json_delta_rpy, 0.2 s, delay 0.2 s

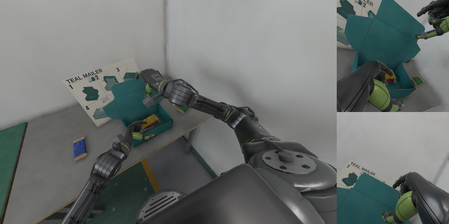R 533 -102 285, 65 31 -70, 71 11 70, 45, tips 15 6 124, 15 87 125, 6 44 74, -10 40 66, -22 39 60. L 416 -75 121, 12 -92 -38, -99 -14 1, 45, tips 15 -6 124, 15 -88 125, 6 -44 74, -10 -41 66, -22 -39 60. Base. Camera 94 -34 576, 62 -28 -74, -42 -91 0

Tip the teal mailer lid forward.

{"right": {"position": {"x": 24.2, "y": 1.1, "z": -8.3}, "rotation": {"roll": 1.8, "pitch": -7.5, "yaw": 0.3}, "grip": 0.47}}
